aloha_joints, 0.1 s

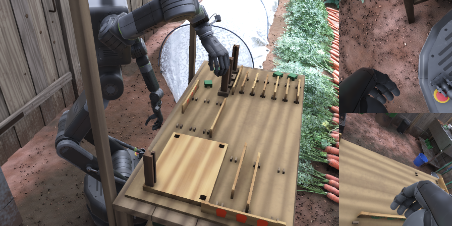R joints -45 139 45 125 81 -86 130, 406 -265 1049, -1 0 -100, 56 -83 0, 37, tips 15 20 125, 21 73 126, 4 73 126, -12 74 122, -28 75 109. L joints 22 20 -96 33 65 -25 28, 170 250 411, -65 5 -76, -76 8 65, 42, tips 15 -18 125, 21 -75 125, 4 -75 125, -12 -76 122, -27 -78 109. Torso joints 326. Base. Camera 22 -1408 1672, 13 81 -57, 99 -17 -1
[0.383, 0.341, -1.669, 0.576, 1.136, -0.432, 0.481, 0.43, 0.015, -0.018, 0.125, 0.021, -0.075, 0.125, 0.004, -0.075, 0.125, -0.012, -0.076, 0.122, -0.027, -0.078, 0.109, -0.784, 2.422, 0.791, 2.185, 1.412, -1.505, 2.276, 0.39, 0.015, 0.020, 0.125, 0.021, 0.073, 0.126, 0.004, 0.073, 0.126, -0.012, 0.074, 0.122, -0.028, 0.075, 0.109, 0.326, 0.000, 0.000, 0.000]

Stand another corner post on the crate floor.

[0.386, 0.350, -1.674, 0.597, 1.120, -0.436, 0.504, 0.43, 0.015, -0.018, 0.124, 0.021, -0.075, 0.125, 0.004, -0.075, 0.125, -0.012, -0.076, 0.122, -0.027, -0.077, 0.109, -0.854, 2.505, 0.865, 2.099, 1.352, -1.410, 2.119, 0.39, 0.015, 0.020, 0.125, 0.021, 0.073, 0.126, 0.004, 0.072, 0.125, -0.012, 0.073, 0.122, -0.028, 0.075, 0.109, 0.325, 0.000, 0.000, 0.000]
